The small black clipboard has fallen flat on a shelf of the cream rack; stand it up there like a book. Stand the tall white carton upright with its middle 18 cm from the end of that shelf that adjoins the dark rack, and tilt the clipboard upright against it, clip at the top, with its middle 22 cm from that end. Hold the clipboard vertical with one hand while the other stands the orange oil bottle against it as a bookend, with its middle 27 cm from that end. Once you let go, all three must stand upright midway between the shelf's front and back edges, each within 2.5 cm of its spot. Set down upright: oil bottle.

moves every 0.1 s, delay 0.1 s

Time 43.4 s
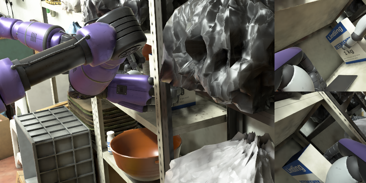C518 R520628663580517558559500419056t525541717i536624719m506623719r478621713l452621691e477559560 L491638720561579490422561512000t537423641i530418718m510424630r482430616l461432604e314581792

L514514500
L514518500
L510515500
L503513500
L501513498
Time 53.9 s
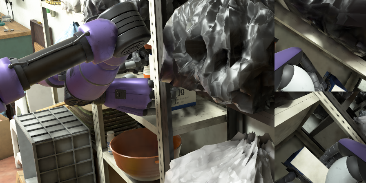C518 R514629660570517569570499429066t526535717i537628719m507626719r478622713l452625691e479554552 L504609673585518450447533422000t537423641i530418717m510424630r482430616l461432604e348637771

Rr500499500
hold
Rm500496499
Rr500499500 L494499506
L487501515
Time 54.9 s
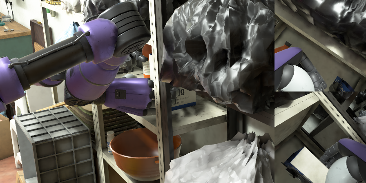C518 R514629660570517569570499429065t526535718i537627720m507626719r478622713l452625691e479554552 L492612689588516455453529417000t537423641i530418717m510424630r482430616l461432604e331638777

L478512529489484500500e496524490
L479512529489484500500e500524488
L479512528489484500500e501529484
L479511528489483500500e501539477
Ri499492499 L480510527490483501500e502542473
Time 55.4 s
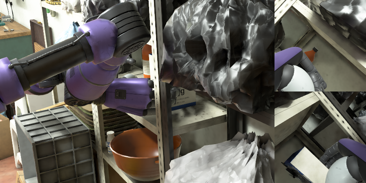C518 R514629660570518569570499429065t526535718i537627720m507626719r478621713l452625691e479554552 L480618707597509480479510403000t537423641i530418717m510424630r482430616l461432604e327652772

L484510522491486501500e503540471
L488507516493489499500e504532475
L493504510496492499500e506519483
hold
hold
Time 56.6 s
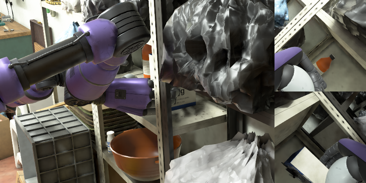C518 R514629660570517569570499429065t526535718i536627720m507626719r478621713l452625691e479554552 L475621716599509495495500400000t537423641i530418717m510424630r482430616l461432604e327665763

Lt497513550i498460508m499497534r500503522l501503509
Lt493553574i501427504m497461571r498482567l501500545
Lt492584558i505431498m496407574r496432590l495457580
Lt494576521i507450493m498415544r497392564l487396563
Lt498536502m500450511r498413522l489401523
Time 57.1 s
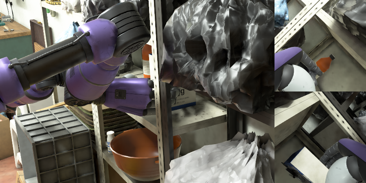C518 R514629660570517569570499429065t526535718i536627720m507626719r478621713l452625691e479554552 L475621716599509495495500400119t528492719i532340724m506355717r479384707l456408680e328665763

Lt499513498i503483495m501477500l498446493
Lt499506499i502489497m500486500r500487497l502484493
Ll502491496
Ll500494497
Lt500501500
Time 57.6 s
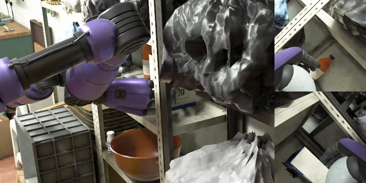C518 R514629660570517569570499429065t526535718i536627720m507626719r478621713l452625691e479554552 L475621716599509495495500400168t526518716i537319719m507317719r478316713l452322681e327665763

Ll499498499
hold
hold
hold
hold
hold
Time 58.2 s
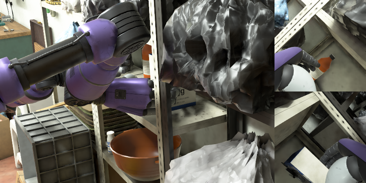C518 R514629660570517569570499429065t526535718i536627720m507626719r478621713l452625691e479554552 L475621716599509495495500400168t526519716i537318718m507317719r478316712l451320680e327665763

hold
L502500507500496500500t500497501i500503501m500503500r500504500l500502501
L505501517500491500500t500489502i500511501m500512500r500512500l501508504e511514483
L509502525500488500500t500489501i500512501m500512500r500513500e515522474
L511504531500485499500t500488500i500510499m500512500r500513500e518526467
L512504534500482499500t500490499i500509499m500512500r500513500l500502501e522530458
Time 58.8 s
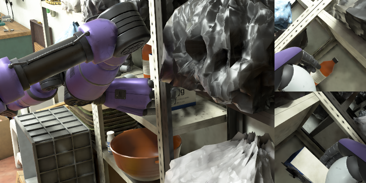C518 R514629660570517569570499429065t526535718i536627720m507626719r478621713l452625691e479555552 L478622725599509507507500400151t526507718i537331720m507329719r478329712l452327684e332672755

L512504534500482499500t500489500i500511500m500512500r500513500e524530453
L512504533500482499500t500499500i500501500m500501500r500505500l500503502e526523455
L511504531500482499500t500490501i500505501m500502500r500504500l500509504e526519456
L508503525500485498500t500496500i500503500m500504500l500496498e524511466
L505503516499490499500m500505500l500499500
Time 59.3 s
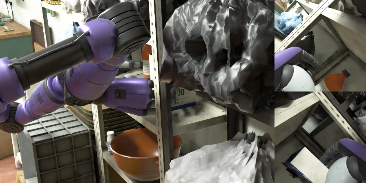C518 R514629660570517569570499429065t526535718i536627720m507626719r478621713l452625691e479554552 L484625745593510536536501407126t526493718i536342720m507340719r478343712l452334687e343683736

L502500508499494499500t500499500i500503500m500504500l500506502
Lt500491500i500504500l500512505
Lt501478500i500510501m500505500l500509504
L498499500t500498500i500501500m500502500
Lt499509500i500497500m500499500
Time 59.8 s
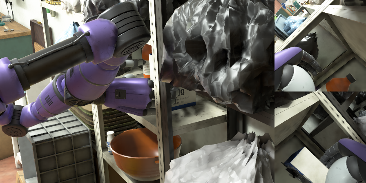C518 R514629660570517569570499429065t526535718i536627720m507626719r478621713l452625691e479554552 L485625749590509542542500409102t527477718i536351720m507348719r478345712l451341690e345683733

Li500495499m500498500
L499498500
L499499501
hold
hold
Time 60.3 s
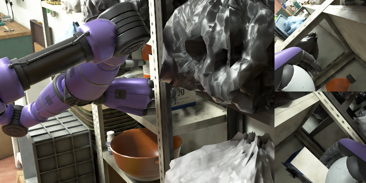C518 R514629660570517569570499429065t526535718i536627720m507626719r478621713l452625691e479554552 L485626749590509542542500409118t526490718i536346719m507346719r478345712l451342690e345683733

hold
hold
hold
hold
hold
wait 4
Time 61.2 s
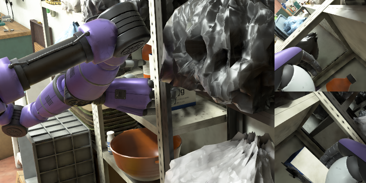C518 R514629660570517569570499429065t526535718i536627720m507626719r478621713l452625691e479554552 L485626749590509542542500409118t526490718i536346719m507346719r478345712l451342690e345683733

hold
hold
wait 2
L507498503t500497500i500503500m500503500r500503500l500503501
L516499507t501494500i500504500m500502500
L523499510t500498500i500502500m500502500e515491499
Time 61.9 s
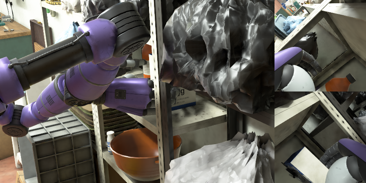C518 R514629660570517569570499429065t526535718i536627720m507626719r478621713l452625691e479554552 L489626751590509542543500410113t526487718i536349719m507348719r479347712l451344691e347682733

L525499511t500493500i500505500m500503500e516490500
L525499511t500501500i501500500m500501500e517490498
L524499510i500499500e517491497
L520498508e515492497
Rt500511498 L515499506i500499500e512493498
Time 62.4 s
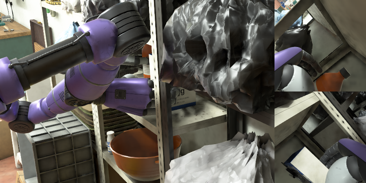C518 R514629660570517569570499429065t526535718i536627720m507626719r478621713l452625691e479554552 L502626757590508543543500410111t526486718i537349719m507349719r478347712l451345691e354678733

L507499503
hold
hold
hold
hold
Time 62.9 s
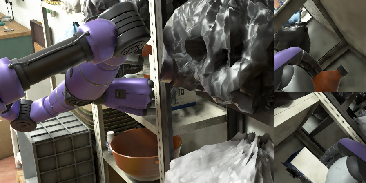C518 R514629660570517569570499429065t526535717i536627720m507626719r478621713l452625691e479555552 L504626758590509542543500410111t526486718i537349719m507349719r478347712l451345691e355677733

hold
hold
hold
hold
hold
hold
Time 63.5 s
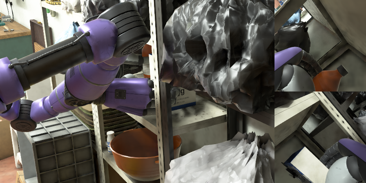C518 R514629660570517569570499429065t526535717i536627720m507626719r478621713l452625691e479555552 L504626758590509542542500409111t526486718i537349719m507349719r478347712l451345691e355677733

hold
hold
hold
hold
hold
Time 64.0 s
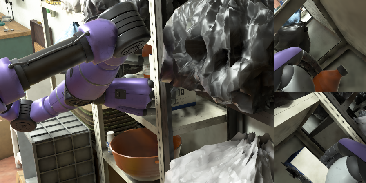C518 R514629660570517569570499429065t526535717i536627720m507626719r478621713l452625691e479555552 L504626758590509542542500409111t526486718i537349719m507349719r478347712l451345691e355677733

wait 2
Lt500499500i500503500m500503500r500503500l501501500
Lt500491500i500511500m500511500r500511500l501509500
Lt500490500i500512500m500512500r500512500l500510500
Lt500490500i500512500m500512500r500512500l499509499
Lt500491500i500512500m500512500r500512500l500509499
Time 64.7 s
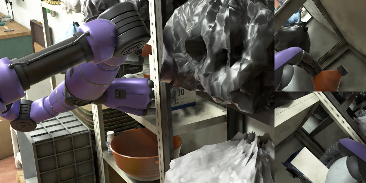C518 R514629660570517569570499429065t526535717i536627720m507626719r478621713l452625691e479555552 L504626758590509542542500409091t526478718i537361719m507361719r479359712l452355692e355677733

Lt500491500i500505500m500505500r500505500l500510500
Lt500499500i500505500m500500499r500505500l500505500
Lt501493499m500503499r500505500l500505500
Lt501481497i500510499m500507499r500502500
Lt502468494i499516497m500510498r500504499
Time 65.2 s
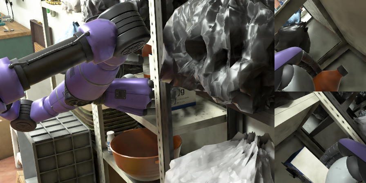C518 R514629660570517569570499429065t526535717i536627720m507626719r478621713l452625691e479555552 L504626758590509542542500409078t527472718i537369720m507368719r478368713l452367691e355677733

hold
Lt502467494i499519497m500513498l500504500
L498498500
Rt499510498
L498497499t502468494i500518497m501511497
Rt499510499 L497493496500503499500t502469495i500517497
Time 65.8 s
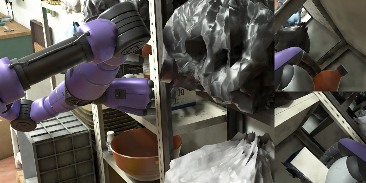C518 R514629660570517569570499429065t526535717i536627720m507626719r478621713l452625691e479555552 L504626758590509542542500409076t526471718i536369720m507368720r478369712l452372691e355677733

L496488492500506499500t501471495i500516497r500503500
L495487486500510499500m500510498
L495489481500514500500t503472496i500515498
L496494478500517500500t503473496e477500520
L495495478501518499500i500514498e474498524
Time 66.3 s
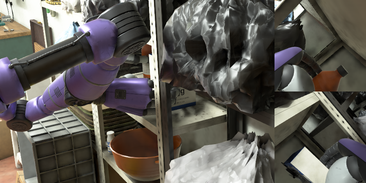C518 R514629660570517569570499429065t526535718i536627720m507626719r478621713l452625691e479554552 L504623749597510522522500403077t525472718i537370720m507368720r478368713l452372691e347678739

L495496478501519499500t503474496e473497524
L496496477500519499500t504475496i500513498m501510498e474494524
L496495477500519499500t504476497m501509498e476491524
L496496476501519500500e477489524
L497496476501519500500e480486524
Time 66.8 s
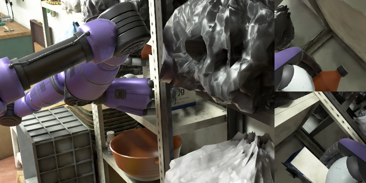C518 R514629660570517569570499429065t526535718i536627720m507626719r478621713l452625691e479554552 L504623734599509488488500401077t525472718i537370720m507368720r478368713l452372691e331675752

Rt500511498 L498495475501519499500e483483524
L500497474500518500500e487482523
L501497474500518500500e492481521
L503497472501518500500e497479520
L504497471501518500500e501476519
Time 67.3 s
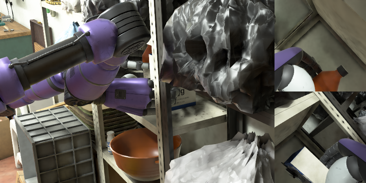C518 R514629660570517569570499429065t526535717i536627720m507626719r478621713l452625691e479555552 L505623717589509455455500411077t525472718i537370720m507368720r478368713l452372691e323666764

L504497470500518500500e505474518
L504497470500518500500e509471518
L505498471501518501500e513467518
L505497473501516501500e517463517
L503496478501513501500e518464515
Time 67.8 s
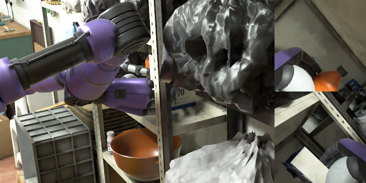C518 R514629660570517569570499429065t526535717i536627720m507626719r478621713l452625691e479554552 L509624698568507427427500432077t525472718i537370720m507368720r478368713l452372691e325651773

L501496485501509501500e516471511
L500496493t502476497e513480506
Le510489502
hold
hold
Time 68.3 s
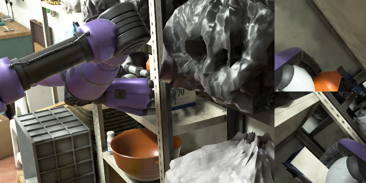C518 R514629660570517569570499429065t526535717i536627720m507626719r478621713l452625691e479555552 L509624694562508422421500438077t525472718i537370720m507368720r478368713l452372691e327644776

hold
hold
L499497498
L498497498
L498497498
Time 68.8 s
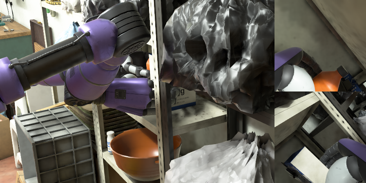C518 R514629660570517569570499429065t526535717i536627720m507626719r478621713l452625691e479555552 L509623693562509422422500438077t524472718i537370720m507368720r478368713l452372691e327644776

Lt504477497i500512498
L499497499500501500500
hold
L498497499
hold
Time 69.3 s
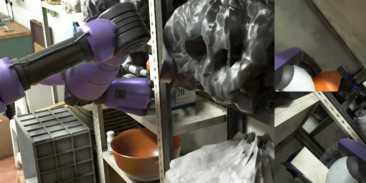C518 R514629660570517569570499429065t526535717i536627720m507626719r478621713l452625691e479555552 L509624693561509421421500439077t525472718i537370720m507369720r478368713l452372691e327643777

hold
Rt500510499
Lt504476496
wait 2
Lt504475497i500513498
Lt504473496i500514498m500509498
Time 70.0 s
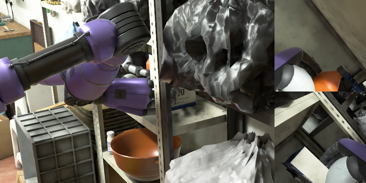C518 R514629660570517569570499429065t526535717i536627720m507626719r478621713l452625691e479555552 L509623693561509421421500439077t525472717i537370720m507369720r478368713l452372691e327643777

hold
hold
hold
hold
Lt503474497
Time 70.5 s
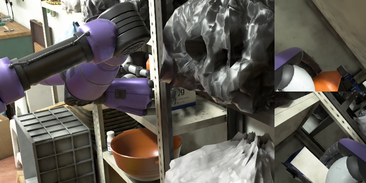C518 R514629660570517569570499429065t526535717i536627720m507626719r478621713l452625691e479555552 L509623693561509421421500439077t525472718i537370720m506368720r478368713l452372691e327643777

hold
hold
hold
Lt504476497i500512498
hold
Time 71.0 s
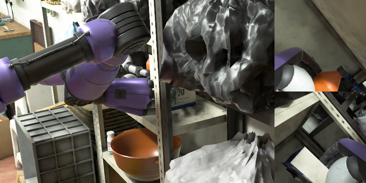C518 R514629660570517569570499429065t526535717i536627720m507626719r478621713l452625691e479555552 L509623693561509421421500439077t525472718i537370720m506369720r478368713l452372691e327643777

hold
L501499496500501500500t504477497m501508498
L505501490500503500500
L508502485500504500500
L508502485500504500500
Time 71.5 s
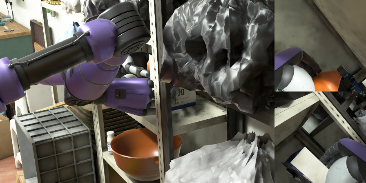C518 R514629660570517569570499429065t526535717i536627720m507626719r478621713l452625691e479555552 L511624690559509419419500441077t525472718i537370720m507369720r478369713l452372691e331641776

L505501489
L503501493
L500501495
L499500497500500500500
Lt502476496
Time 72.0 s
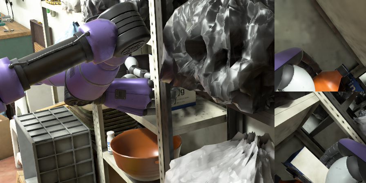C518 R514629660570517569570499429065t526535717i536627720m507626719r478621713l452625691e479554552 L514626686556509417417500444077t526472718i537370720m507369719r478369713l452372691e334641775

hold
Lt502475496i500513497m500509498
Lt502474496i500514497
Lt502472496i500515498
Lt502470495i499516497m501510498r500503500
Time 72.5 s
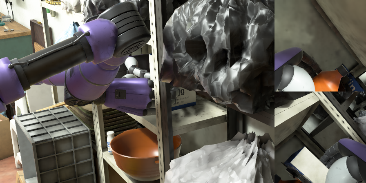C518 R514629660570517569570499429065t526535717i536627720m507626719r478621713l452625691e479554552 L514626686555509417417500444077t526472718i537370719m507369719r478369713l452372691e334640775

hold
Lt502471495
Lr500504499
hold
hold
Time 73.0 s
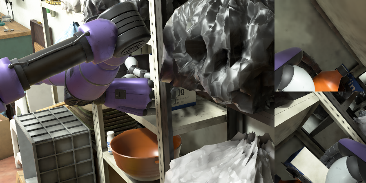C518 R514629660570517569570499429065t526535717i536627720m507626719r478621713l452625691e479554552 L514625686555509417417500444076t526472718i536370719m507369719r478369713l452372691e334640775

hold
hold
Lt501472496i500515498r500503500
hold
hold
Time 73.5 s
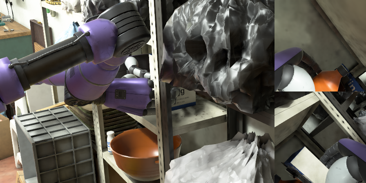C518 R514629660570517569570499429065t526535717i536627720m507626719r478621713l452625691e479554552 L514625686555509417417500444077t526472718i536370719m507369719r478369713l452372691e334641775

hold
hold
Rt499510498 Lt501474496i500514498m500509498
hold
hold
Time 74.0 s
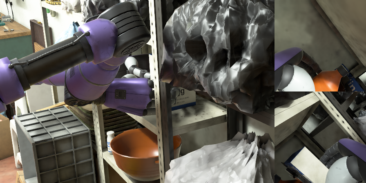C518 R514629660570517569570499429065t526535717i536627720m507626719r478621713l452625691e479554552 L514625686556509417417500444077t526472718i536370720m507369719r478369713l452372691e334641775

R498499500
hold
hold
Lt500475496
Rt500510499
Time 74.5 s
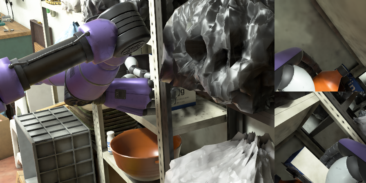C518 R514629660570517569570499429065t526535717i536627720m507626719r478621713l452625691e479555552 L514625686556509417417500444077t526472718i536370720m507369719r478369713l452372691e334641775

hold
hold
hold
hold
hold
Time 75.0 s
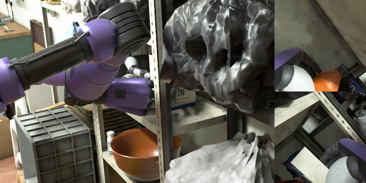C518 R514629660570517569570499429065t526535717i536627720m507626719r478621713l452625691e479554552 L514625686556509417417500444077t526472718i536370720m507369719r478369713l452372691e334641775

hold
hold
hold
hold
hold
